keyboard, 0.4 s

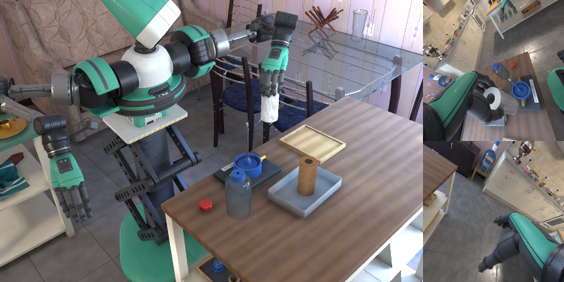R -391 758 837, 1 100 0, 45 0 -89, 96, tips 15 -12 123, 21 106 124, 4 106 125, -13 107 122, -28 104 102. L 154 652 1232, 0 100 1, 44 -1 90, 49, tips 15 -13 124, 22 -76 126, 4 -78 126, -12 -71 122, -28 -72 109. Base. Camera 968, -3 57 82, 100 5 0

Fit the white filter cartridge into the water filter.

L> a63 r31 s40 e2 x15 thumb 0 3 1 index 1 -2 1
